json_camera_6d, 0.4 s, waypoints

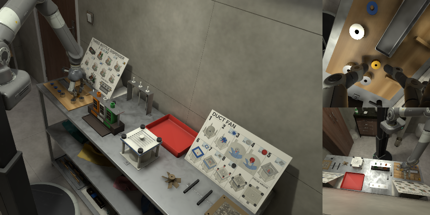R -544 -101 1652, -12 81 57, 32 -51 80, 36, tips 0 -31 176, 30 124 157, 0 29 178, -30 123 158. Base. Camera 978, 13 -81 -57
{"arm": {"position": [-0.544, -0.101, 1.652], "rotation": [-0.938, -0.283, 0.200, 0.323, -0.509, 0.797], "gripper": 0.036, "thumb": [0.000, -0.031, 0.176], "index": [0.030, 0.124, 0.157], "middle": [0.000, 0.029, 0.178], "ring": [-0.030, 0.123, 0.158]}, "base": [0.000, 0.000, 0.000]}

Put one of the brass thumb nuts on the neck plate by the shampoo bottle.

{"arm": {"position": [-0.546, -0.092, 1.659], "rotation": [-0.938, -0.283, 0.199, 0.324, -0.512, 0.796], "gripper": 0.037, "thumb": [0.000, -0.031, 0.176], "index": [0.030, 0.124, 0.157], "middle": [0.000, 0.029, 0.178], "ring": [-0.030, 0.126, 0.157]}, "base": [0.000, 0.000, 0.000]}
